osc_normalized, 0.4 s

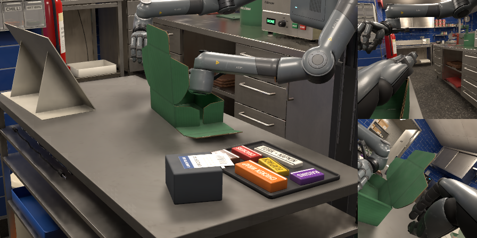R 634 -249 984, 20 53 -83, 28 78 56, 5, tips 17 35 124, 24 54 125, 6 58 125, -14 59 121. L 459 -86 890, -51 -49 -70, -30 87 -39, 28, tips 58 -103 74, 33 -143 97, 6 -153 102, -22 -142 100. Base. Camera 1137 1727 1404, -29 -91 -30, -95 31 -1

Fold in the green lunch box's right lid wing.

[0.247, 0.327, -0.059, 0.183, -0.061, 0.029, 1.00, 0.000, 0.027, 0.000, 0.001, -0.008, -0.004, 0.000, -0.029, 0.001, 0.003, -0.029, 0.000, 0.000, 0.000, 0.000, 0.000, 0.000, 0.000, 0.42, 0.000, 0.000, 0.000, 0.000, 0.000, 0.000, 0.000, 0.000, 0.000, -0.002, -0.020, -0.019, 0.000, 0.000, 0.000]
